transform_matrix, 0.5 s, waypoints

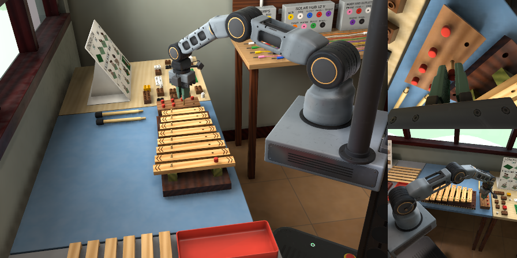R 657 -135 83, 0 -1 -100, -100 10 0, 12. Base. Camera -151 1102 805, 45 -73 -52, -86 -50 -5
matrix: -0.099 -0.995 0.004 0.657 -0.995 0.099 -0.005 -0.135 0.005 -0.004 -1.000 0.083; gripper: 0.012
base: 0.000 0.000 0.000

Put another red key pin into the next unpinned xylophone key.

matrix: -0.099 -0.995 0.000 0.595 -0.995 0.099 -0.004 -0.072 0.004 -0.001 -1.000 0.141; gripper: 0.000
